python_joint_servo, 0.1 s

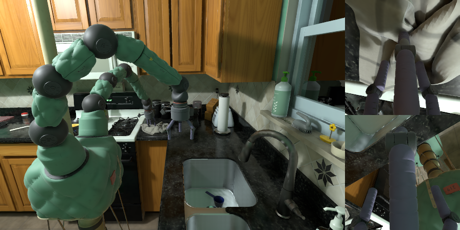R joints -27 24 25 85 -22 56 40, 495 23 485, 0 0 -100, 0 -100 0, 102. L joints 70 36 9 82 -16 19 -35, 249 772 262, 10 24 -97, 39 -90 -18, 50. Torso joints 381. Camera 483 -767 842, -3 95 -30, 100 2 -2
right.servo_j([-0.464, 0.423, 0.441, 1.487, -0.376, 0.986, 0.704])
right.gripper.move(0.102)
left.servo_j([1.226, 0.620, 0.163, 1.431, -0.275, 0.339, -0.620])
left.gripper.move(0.050)
torso.move(0.381)

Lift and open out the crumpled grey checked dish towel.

left.servo_j([1.226, 0.622, 0.162, 1.429, -0.275, 0.341, -0.619])
left.gripper.move(0.010)
